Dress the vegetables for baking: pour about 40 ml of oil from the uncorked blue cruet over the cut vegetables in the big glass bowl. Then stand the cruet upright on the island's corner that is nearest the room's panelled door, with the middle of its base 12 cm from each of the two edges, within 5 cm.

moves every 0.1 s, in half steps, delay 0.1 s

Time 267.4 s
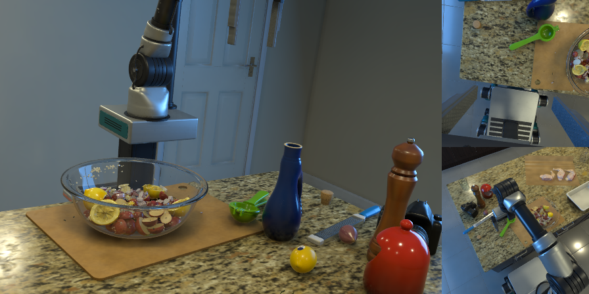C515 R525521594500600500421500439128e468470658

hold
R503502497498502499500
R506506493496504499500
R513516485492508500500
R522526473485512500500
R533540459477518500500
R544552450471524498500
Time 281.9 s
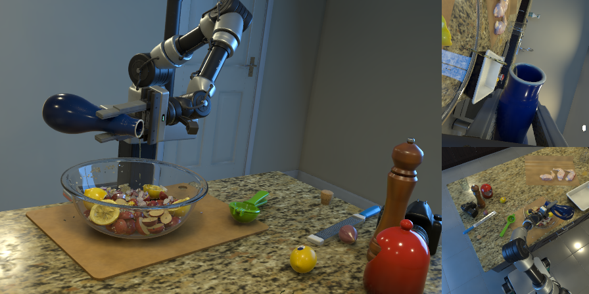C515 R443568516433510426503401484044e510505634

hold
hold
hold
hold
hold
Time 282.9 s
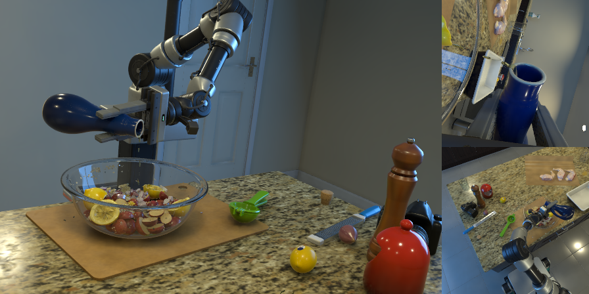C515 R443568516433510426503401484044e510505634

hold
hold
hold
hold
hold
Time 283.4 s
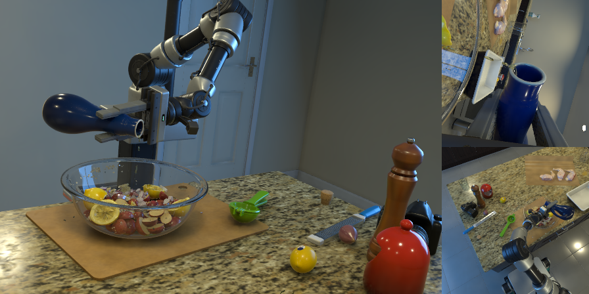C515 R443568516433510426503401484044e510505634

hold
hold
hold
hold
hold
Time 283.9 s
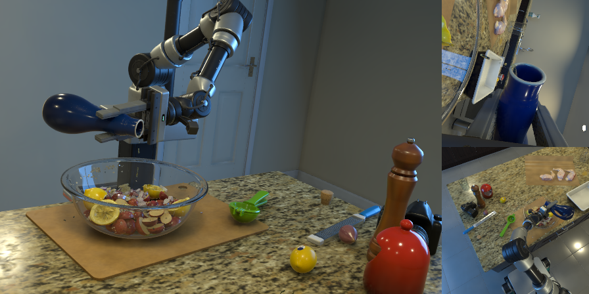C515 R443568516433510426503401484044e510505634

hold
hold
hold
hold
hold
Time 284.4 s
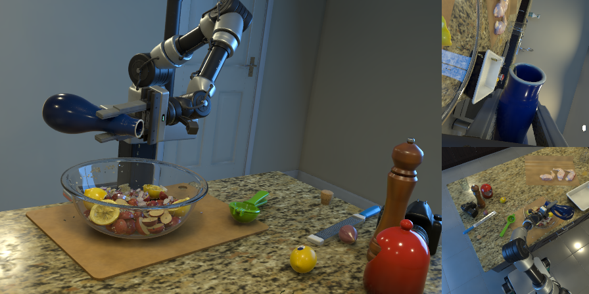C515 R443568516433510426503401484044e510505634

hold
hold
hold
hold
hold
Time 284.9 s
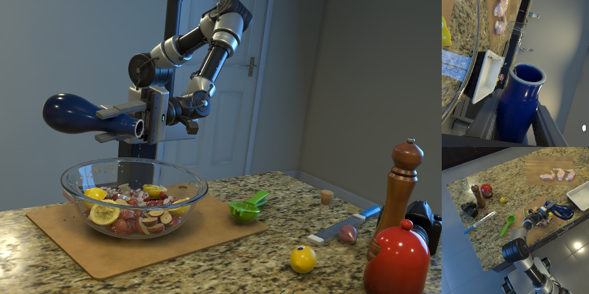C515 R443568516433510426503401484044e510505634

hold
hold
hold
hold
hold
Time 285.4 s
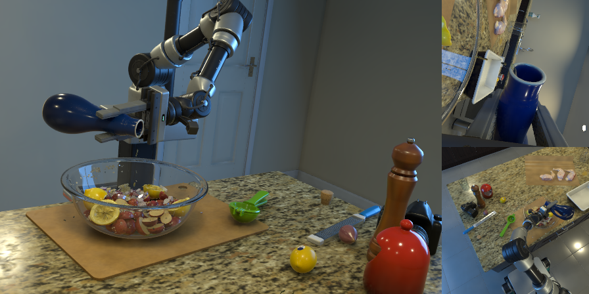C515 R443568516433510426503401484044e510505634

hold
hold
hold
hold
hold
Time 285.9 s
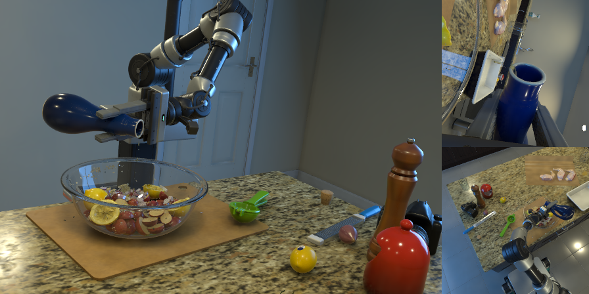C515 R443568516433510426503401484044e510505634

hold
hold
hold
R499504502497502495500
R497510503490502485500
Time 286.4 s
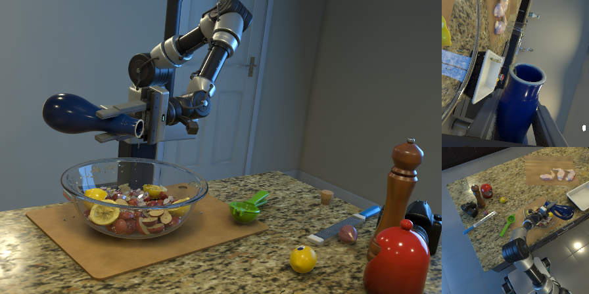C515 R443568516433510427503401484044e510505633

R495516503485500473500
R495514503480500467500
R499496504479500465500
R505474506479500463500
R515454515479500463500
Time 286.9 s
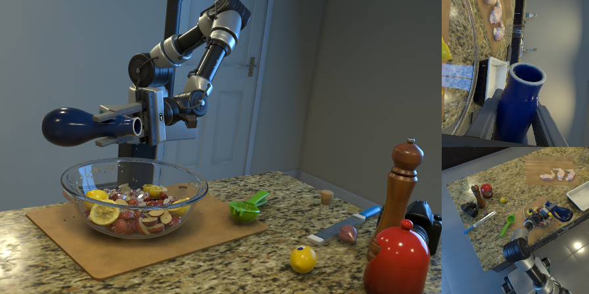C515 R443570517435515425480402498044e507501634

R526446524478500462500
R544448536478500462500
R557452548478500462500
R570456560479500463500
R580460569479500465500
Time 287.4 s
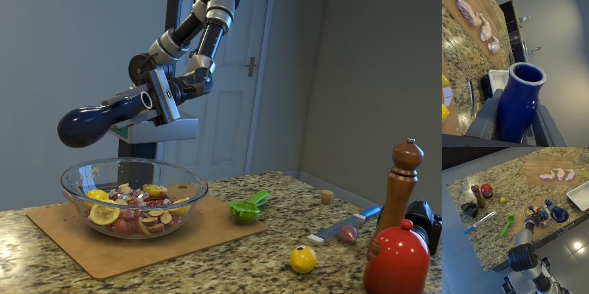C515 R451560523441521422452413513044e500487647

R590466578480500467500e468452580
R595472584480498469500e469458578
R600478585482498470500e468464574
R602480588483498472500
R603484590485498473500
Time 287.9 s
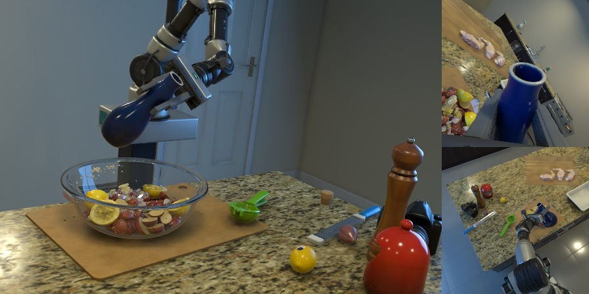C515 R470554540447524418431431524044e492478663

R607488591484496475500
R607492591486496475500
R609494592486496475500
R609496592488496478500
R608498594488494478500
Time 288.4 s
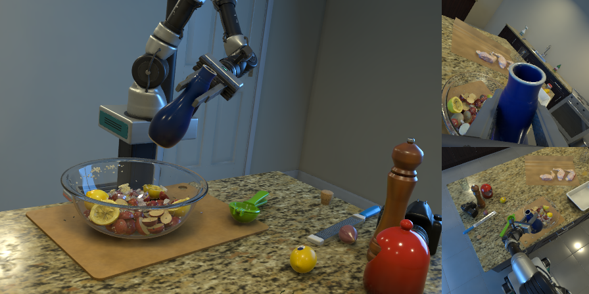C515 R492552558454525415419450529044e487474672

R608500594488494478500
R608502594488494478500
R608506594488496478500
R609510592490496478500
R609514592490494478500e541524547
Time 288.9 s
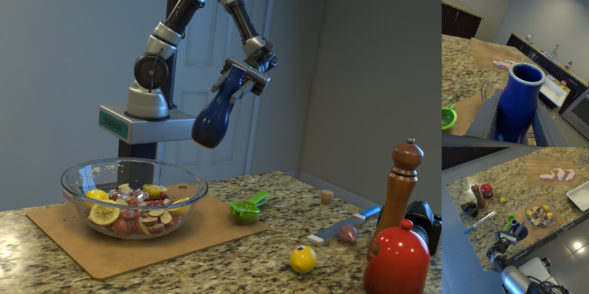C515 R514553578462524411410467530044e490476680

R609516592490494478500
R608522594490494478500
R606526593492494479500
R603534590493494481500
R602540588492494483500
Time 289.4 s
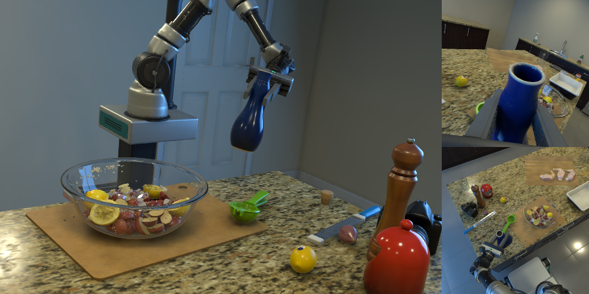C515 R536557597469523408405484528044e500482690

R598554585494494486500
R591566580497494489500
R579584571500494494500
R565594556
R543592531504496499500
